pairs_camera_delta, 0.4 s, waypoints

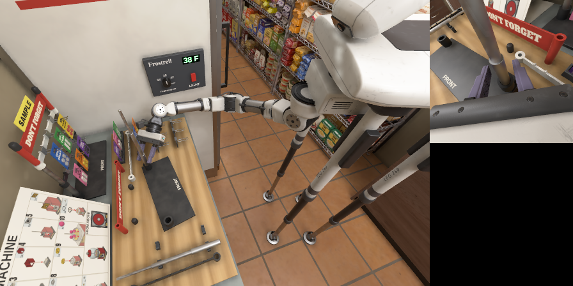R -306 70 861, -25 96 -14, -96 -22 19, 40. Base. Camera 1683, -1 -63 -78

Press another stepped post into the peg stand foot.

position x=+16 y=-38 z=-2 rotation rx=+1.4 ry=+1.0 rz=-0.5 grip=+6 | base forward=+0 left=+0 turn_left=+0.0
